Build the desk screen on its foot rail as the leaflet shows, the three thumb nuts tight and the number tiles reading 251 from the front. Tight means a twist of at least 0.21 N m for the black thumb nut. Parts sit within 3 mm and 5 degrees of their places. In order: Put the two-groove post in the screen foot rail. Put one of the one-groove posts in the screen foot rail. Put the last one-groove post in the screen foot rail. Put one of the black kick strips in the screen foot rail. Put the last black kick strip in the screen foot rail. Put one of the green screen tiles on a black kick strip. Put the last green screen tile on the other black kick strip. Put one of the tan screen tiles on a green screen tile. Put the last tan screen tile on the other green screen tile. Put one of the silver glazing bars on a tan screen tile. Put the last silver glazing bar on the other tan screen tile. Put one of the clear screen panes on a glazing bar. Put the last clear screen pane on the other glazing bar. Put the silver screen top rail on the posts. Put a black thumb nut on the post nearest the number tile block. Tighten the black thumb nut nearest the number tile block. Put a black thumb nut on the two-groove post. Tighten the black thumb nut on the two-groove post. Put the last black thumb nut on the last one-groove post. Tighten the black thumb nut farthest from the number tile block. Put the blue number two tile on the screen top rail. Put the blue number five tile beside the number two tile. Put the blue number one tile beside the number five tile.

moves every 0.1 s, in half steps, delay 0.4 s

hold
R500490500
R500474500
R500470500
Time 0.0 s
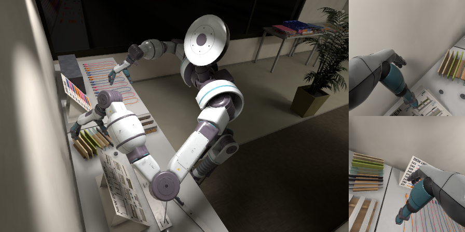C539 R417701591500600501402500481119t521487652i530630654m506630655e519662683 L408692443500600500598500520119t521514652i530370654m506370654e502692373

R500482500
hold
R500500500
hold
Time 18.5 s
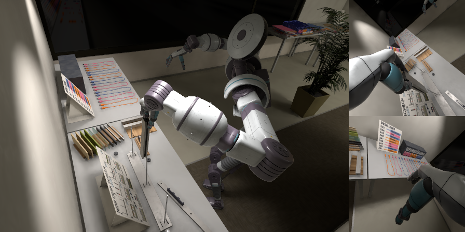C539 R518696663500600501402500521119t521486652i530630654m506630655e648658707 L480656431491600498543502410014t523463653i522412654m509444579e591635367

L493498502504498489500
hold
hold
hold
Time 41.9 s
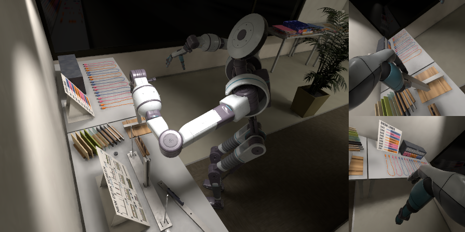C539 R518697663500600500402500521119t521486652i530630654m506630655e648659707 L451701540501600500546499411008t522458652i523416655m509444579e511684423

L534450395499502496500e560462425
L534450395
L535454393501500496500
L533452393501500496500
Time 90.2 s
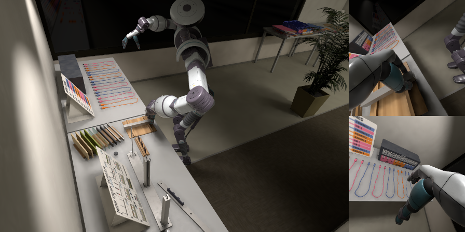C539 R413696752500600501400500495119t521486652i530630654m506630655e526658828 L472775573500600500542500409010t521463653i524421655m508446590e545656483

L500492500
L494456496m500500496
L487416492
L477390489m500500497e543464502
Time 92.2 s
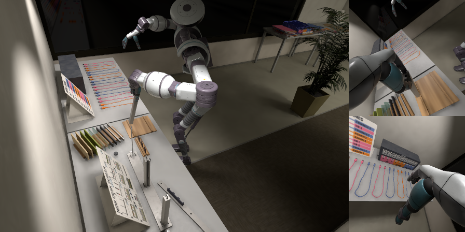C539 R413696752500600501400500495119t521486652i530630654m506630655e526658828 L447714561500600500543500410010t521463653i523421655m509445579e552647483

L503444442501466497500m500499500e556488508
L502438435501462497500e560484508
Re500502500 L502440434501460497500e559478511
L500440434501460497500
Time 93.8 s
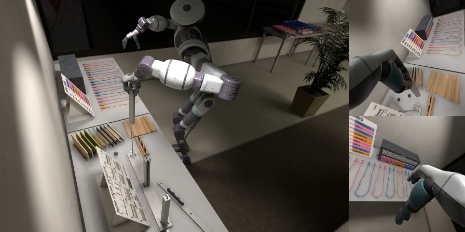C539 R413696752500600501400500495119t521486652i530630654m506630655e526658828 L448675518502600508597500476010t521463653i523421655m509444578e582637490

L502440435502462499500
L502440435503462501500
L502452435501460502500
L502468435501460502500
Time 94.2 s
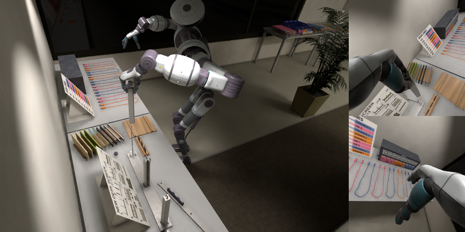C539 R413696752500600500400500495119t521486652i530630654m506630655e526658828 L449663505500599511600500503010t521462653i523421655m509444578e585635491

L503486444500466500500
L502496457500474500500
L501500472500484500500
L500500483500490500500
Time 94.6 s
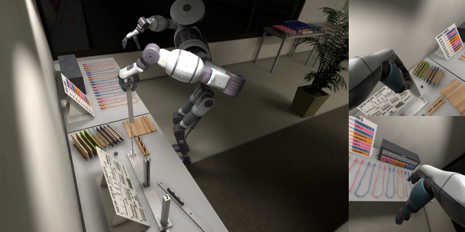C539 R413696752500600501400500495119t521486652i530630654m506630655e526658828 L449653492496599512595500530010t521462653i523421655m509444578e586632492

L501500491500494500500
L501502496
L500502500
Le497506499
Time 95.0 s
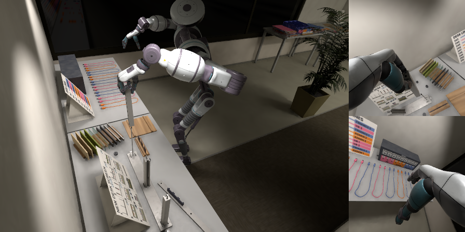C539 R413696752500600501400500495119t521486652i530630654m506630655e526658828 L449652485494599513590500543010t521462653i523421655m509444578e586631492

hold
L500500500
hold
hold
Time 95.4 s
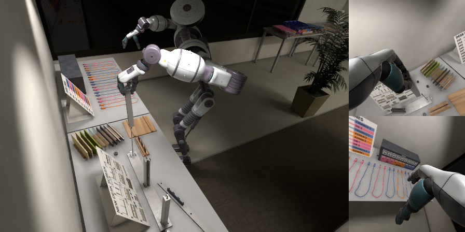C539 R413696752500600501400500495119t521486652i530630654m506630655e526658828 L449653485494599513590500544010t521462653i523421655m509444578e586631492

L503494497509494507500
L507490495515492512500
L507492495512494511500
hold
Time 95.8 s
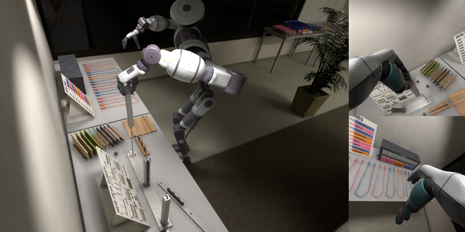C539 R413696752500600501400500495119t521486652i530630654m506630655e526658828 L449653485494599513590500544010t521462653i523421655m509444578e586631492

L500500500503498501500
L498498501
L498498501500500500500
hold
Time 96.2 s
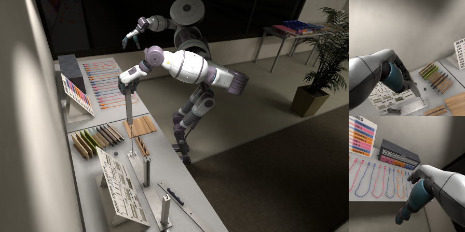C539 R413696752500600500400500495119t521486652i530630654m506630655e526658828 L450652484487597519588502547010t521462653i523421655m509444578e590632493

hold
hold
hold
L501506502
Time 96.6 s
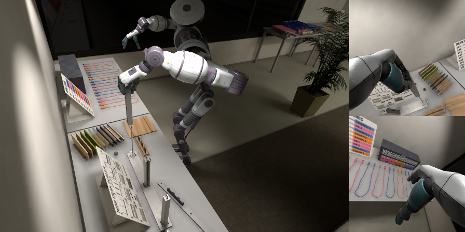C539 R413696752500600501400500495119t521486652i530630654m506630655e526658828 L450652485487597520588502548010t521462653i523421655m509444578e590632493

L499514504
L499518504
L501516502
L501510502
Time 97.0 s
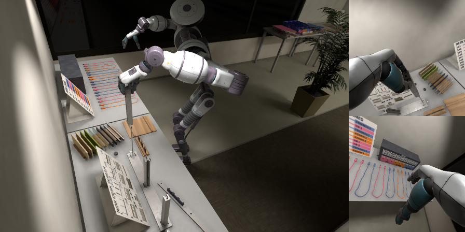C539 R413696752500600501400500495119t521486652i530630654m506630655e526658828 L450652485487597520588502548010t521462653i523421655m509444578e590632494

hold
hold
hold
hold
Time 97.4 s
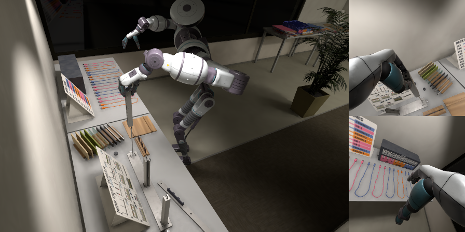C539 R413696752500600501400500495119t521486652i530630654m506630655e526658828 L450656485487597520588502548010t521462653i523421655m509444578e591632494

L501500502
L499500503
L499502504
L498502505
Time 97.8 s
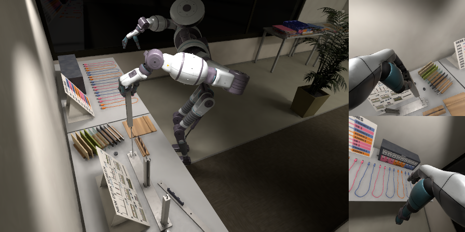C539 R413696752500600501400500495119t521486652i530630654m506630655e526658828 L450656485487597520588502548010t521462653i523421655m509444578e591632494

L499502504
L501502502
L500508500
L500512500
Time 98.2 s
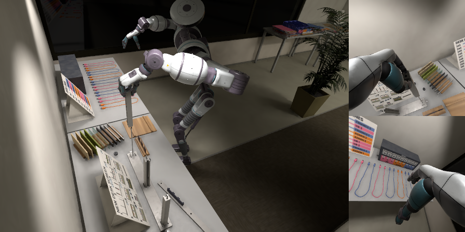C539 R413696752500600501400500495119t521486652i530630654m506630655e526658828 L450656486487597520588502548010t521462653i523421655m509444578e591632494

L500510500
hold
hold
hold
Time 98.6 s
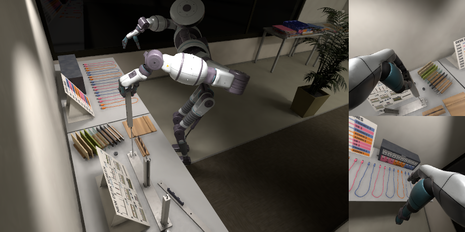C539 R413696752500600501400500495119t521486652i530630654m506630655e526658828 L449658486487597520588502548010t521462653i523421655m509444578e591632494

L506508494503500501500
L509520490503498503500
L509530490503486503500
L506534498501472504500e519492510
L503538501501464502500
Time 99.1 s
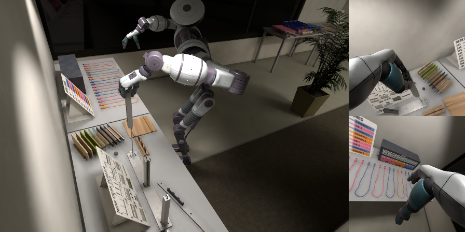C539 R413696752500600501400500495119t521486652i530630654m506630655e526658828 L450659486487597520588502548010t521462653i523421655m509444578e592632494

L501540504500462500500
L503542501499462498500
L503540501500462500500
L503542501500462500500
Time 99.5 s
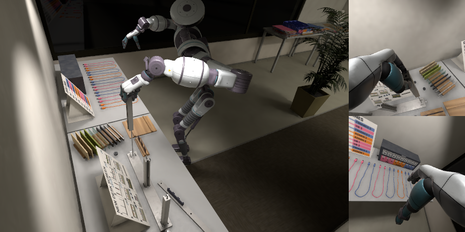C539 R413696752500600501400500495119t521486652i530630654m506630655e526658828 L451666485482596519579503561010t521462653i523421655m509444578e596630496

L503544501500462500500
L501546504499462498500
L501548504499462498500e472506487
L501546502500462500500
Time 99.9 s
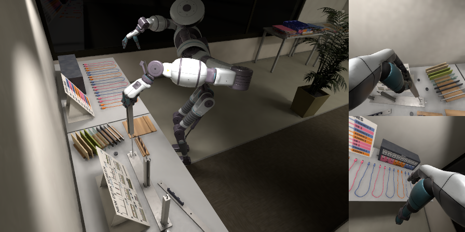C539 R413696752500600501400500495119t521486652i530630654m506630655e526658828 L451674485478596515561502580010t521462653i523421655m509444578e595626497

L501546502500462500500
L503546501499462498500
L501548504499462498500
L501546504499462498500
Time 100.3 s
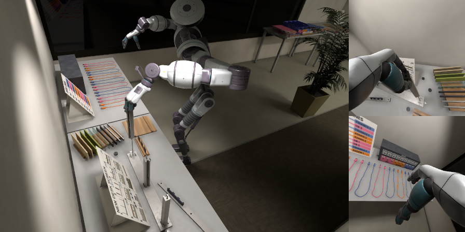C539 R413697752500600501400500495119t521486652i530630654m506630655e526658828 L451684485475596509538501593010t521462653i523421655m509444578e591627495

L499546504499462498500
L499548504499462498500
L499548504499462498500
L501548504499462498500
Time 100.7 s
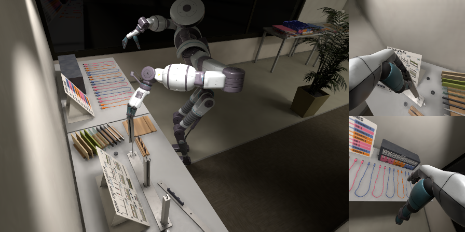C539 R413696752500600501400500495119t521486652i530630654m506630655e526658828 L452693485473596502512501599010t521462653i523421655m509444578e583628491

L499548504501462497500
L499548504501462497500
L499548503501462497500
L499548503499462498500
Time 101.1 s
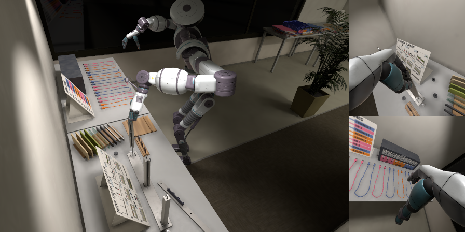C539 R413696752500600501400500495119t521486652i530630654m506630655e526658828 L452703485473596495486501599010t521462653i523421655m509444578e572633488

L499548504501464497500
L499546503501476497500
L499544503
L500530500
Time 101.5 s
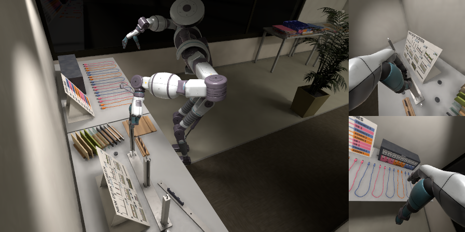C539 R413696752500600501400500495119t521486652i530630654m506630655e526658828 L452713486476596489460500592010t521463653i523422655m509444578e561639485

hold
hold
hold
hold
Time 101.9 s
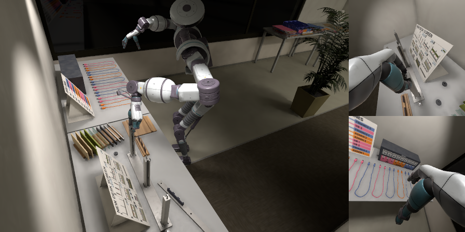C539 R413696752500600501400500495119t521486652i530630654m506630655e526658828 L452721486478597487451500587010t520463653i523422655m509444578e555643484

L500498500500496500500
L501500502500494500500
L501506502
L500512500
L500516500
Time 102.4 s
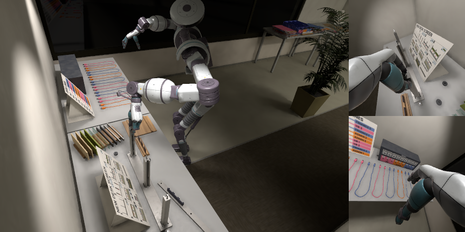C539 R413696752500600501400500495119t521486652i530630654m506630655e526658828 L452721486478597487451500587010t520463653i523422655m509444578e554643484

L500516500t504481494
L500510500
L500504500
hold
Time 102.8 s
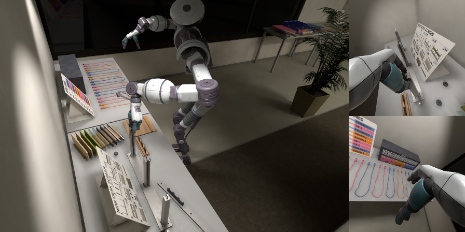C539 R413696752500600501400500495119t521486652i530630654m506630655e526658828 L452723486478597487449500586010t521463653i523422655m509444578e553644483

hold
Lt501490498i501510498
Lt499500500i500501500
Lt500501500i500499500
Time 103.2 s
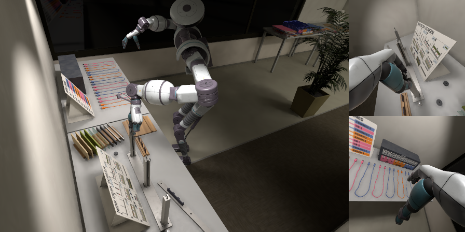C539 R413696752500600501400500495119t521486652i530630654m506630655e526658828 L452725486478597487449500586010t521462653i523421655m509444578e553644483

hold
Lt501500500i500499500
L500500500t501501500
Lt500505499i499496499m500500501
Lt501509499i499491499m500499504
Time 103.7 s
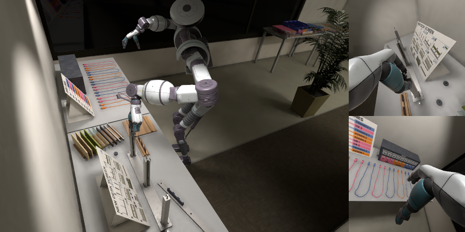C539 R413696752500600501400500495119t521486652i530630654m506630655e526658828 L452725486478597487449500586013t521465653i523419655m509444579e553644483

Lt500509500i499491500m500502508
Lt500505500m500500507
Lm500500507
Lm500500503
Lm500500503
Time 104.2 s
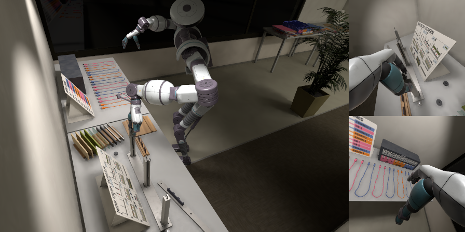C539 R413696752500600501400500495119t521486652i530630654m506630655e526658828 L452725486478597487449500586025t521473653i522411655m509444583e553644483

Lm500500502
Lm500500502
Lm500500502
hold
L500492500m500501502
L500454500
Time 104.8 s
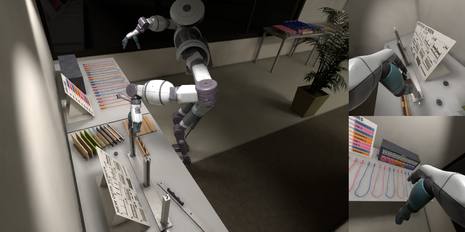C539 R413696752500600501400500495119t521486652i530630654m506630655e526658828 L452725486478597487449500586027t521474653i522409655m509445591e553644483

L501420502
L503432501
L503470501
hold
hold
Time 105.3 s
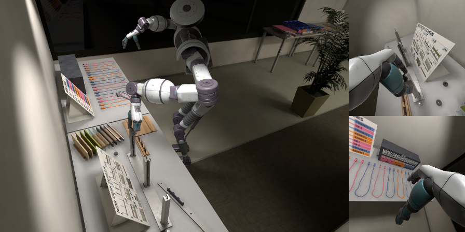C539 R413696752500600501400500495119t521486652i530630654m506630655e526658828 L451717486478597487449500586026t521474653i522409655m509446593e555643484

hold
hold
Lt500501501i500498500m500500501
Lt500510502i501489502m499499514
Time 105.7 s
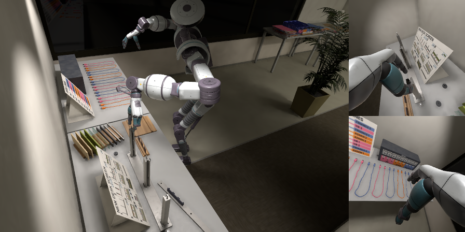C539 R413696752500600501400500495119t521486652i530630654m506630655e526658828 L452713486478597487449500586026t521474653i522409655m509446593e556642484

Lt500523502i503476502m498488538
Lt500532499i505469499m497453555
Lt501527497i507477497m498429543
Lt501518497i505486497m499439520
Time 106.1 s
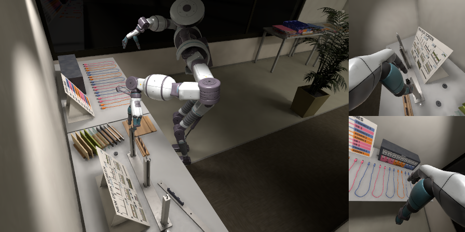C539 R413696752500600501400500495119t521486652i530630654m506630655e526658828 L452713486478597487449500586031t521477654i522405656m508446597e556642484

hold
Lm500490499
Lm500497500
hold
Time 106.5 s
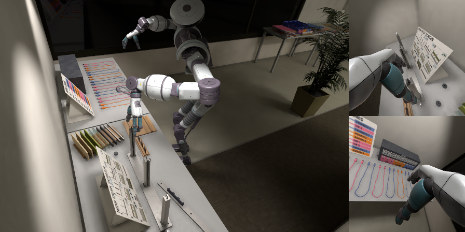C539 R413696752500600501400500495119t521486652i530630654m506630655e526658828 L452713486478597487449500586113t522511653i529376655m505380655e556642484

Lt500495501i500501500m500501500
L497474503500502500500t500491502i500504501m500505500e500508500
Re500500500 L490440508499506498500t499489501i500507500m500509500
L475438519499518496500t499489500i500506499m500510500
L461474533499530492500t500490500i500506499m500511500
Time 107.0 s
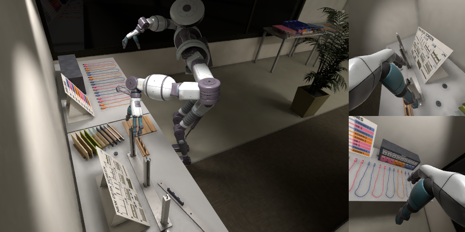C539 R413696752500600501400500495119t521486652i530630654m506630655e526658828 L452713486478597487449500586119t522513652i530373654m505370655e556642484

L447504542497538492500t500490500i500506499m500511500
L441528544497540492500t500490500i500508500m500511500
L443546542497540492500t500489500i500510500m500511500
L443558544497540492500t500490500i500510500m500511500
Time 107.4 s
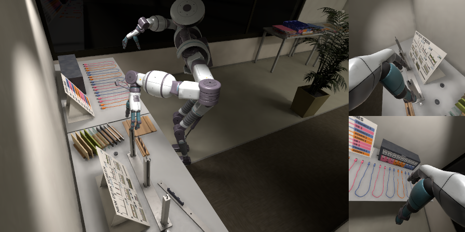C539 R413696752500600501400500495119t521486652i530630654m506630655e526658828 L448704490480597489459502591095t521498653i529383655m505382654e554644483

L443564544497538492500t500491500i500511500m500511500
L444566545495538493500t500491500i500511500m500510500
L443568544495540493500t500492500i500511500m500510500
L443568544496540495500t500491500i500511500m500511500
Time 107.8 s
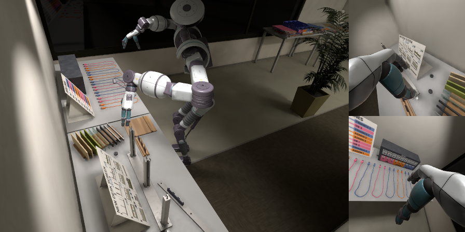C539 R413696752500600501400500495119t521486652i530630654m506630655e526658828 L436712498483598492485506599070t521486653i529395655m505396654e545650483

L443566544496540495500t500491500i500510500m500511500
L446566545494540496500t500490500i500510500m500511500
L446568545494540496500t500490500i500511500m500511500
L444568545494538496500t500489500i500506500m500505500
